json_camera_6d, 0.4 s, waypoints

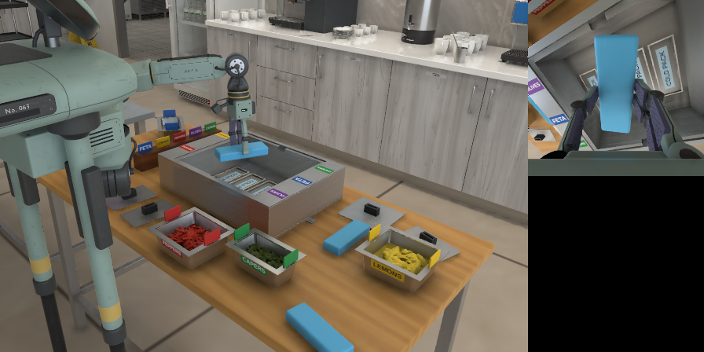R -70 -91 1464, 4 94 34, -40 -29 87, 56. Base. Camera 750, 2 -90 -44
{"arm": {"position": [-0.070, -0.091, 1.464], "rotation": [-0.914, 0.166, -0.369, -0.403, -0.294, 0.867], "gripper": 0.056}, "base": [0.000, 0.000, 0.000]}

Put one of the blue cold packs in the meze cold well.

{"arm": {"position": [-0.070, -0.092, 1.462], "rotation": [-0.914, 0.169, -0.368, -0.403, -0.297, 0.866], "gripper": 0.046}, "base": [0.045, 0.029, -0.064]}
